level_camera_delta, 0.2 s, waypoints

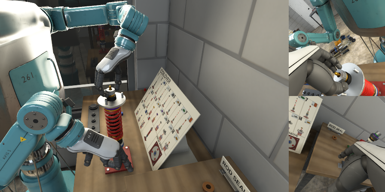R -95 409 328, 2 99 14, 99 0 -16, 72, tips 15 -12 123, 16 105 124, 6 44 74. L -110 294 533, 1 100 1, 66 -1 75, 34, tips 15 -22 124, 24 -71 125, 6 -71 126. Base. Camera 1329, 0 51 86, 100 0 0

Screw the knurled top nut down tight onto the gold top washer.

R500500500500500500499t500500500i500500500m500500500 L499500500499450500500t500500500i500500500m500500500 B500500500
